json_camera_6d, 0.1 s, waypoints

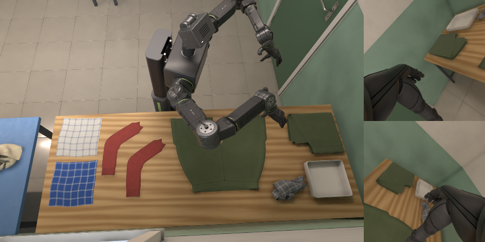R 448 -11 1150, 0 38 92, 95 28 -12, 81, tips 13 -10 103, 18 89 104, 3 90 105, -11 90 102, -24 88 86. L 527 -351 1395, 0 38 92, -95 -28 12, 81, tips 13 10 103, 18 -89 104, 3 -90 105, -11 -90 102, -24 -88 86. Base. Camera 2217, 0 -38 -92
{"right": {"position": [0.448, -0.011, 1.150], "rotation": [0.306, -0.880, 0.364, 0.952, 0.283, -0.116], "gripper": 0.081, "thumb": [0.013, -0.010, 0.103], "index": [0.018, 0.089, 0.104], "middle": [0.003, 0.090, 0.105], "ring": [-0.011, 0.090, 0.102], "little": [-0.024, 0.088, 0.086]}, "left": {"position": [0.527, -0.351, 1.395], "rotation": [-0.306, 0.880, -0.363, -0.952, -0.284, 0.116], "gripper": 0.081, "thumb": [0.013, 0.010, 0.103], "index": [0.018, -0.089, 0.104], "middle": [0.003, -0.090, 0.105], "ring": [-0.011, -0.090, 0.102], "little": [-0.024, -0.088, 0.086]}, "base": [0.000, 0.000, 0.000]}

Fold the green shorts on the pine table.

{"right": {"position": [0.450, -0.001, 1.155], "rotation": [0.306, -0.880, 0.364, 0.952, 0.283, -0.116], "gripper": 0.081, "thumb": [0.013, -0.010, 0.103], "index": [0.018, 0.089, 0.104], "middle": [0.003, 0.090, 0.105], "ring": [-0.011, 0.090, 0.102], "little": [-0.024, 0.088, 0.086]}, "left": {"position": [0.528, -0.344, 1.399], "rotation": [-0.306, 0.880, -0.364, -0.952, -0.283, 0.115], "gripper": 0.081, "thumb": [0.013, 0.010, 0.103], "index": [0.018, -0.088, 0.104], "middle": [0.003, -0.090, 0.105], "ring": [-0.011, -0.089, 0.102], "little": [-0.024, -0.087, 0.087]}, "base": [0.000, 0.000, 0.000]}
